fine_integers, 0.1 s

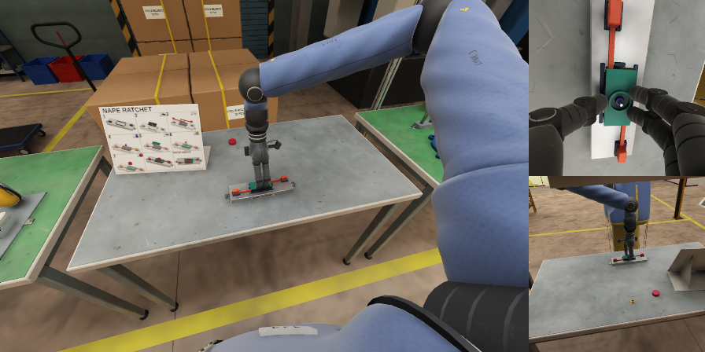R 650 -119 57, -17 1 -98, -98 -2 17, 25, tips 0 -23 176, 15 25 178, -15 25 178. Base. Camera 136 -23 620, 68 -15 -72, -22 -98 0
64959,-11949,5734,21574,-21126,-1986,2531,0,-2302,17552,1517,2497,17826,-1517,2461,17840,0,0,0

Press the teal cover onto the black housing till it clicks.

64890,-11905,5898,21567,-21109,-2016,3056,0,-2602,17551,1517,2898,17826,-1517,2861,17840,-2,-3,3
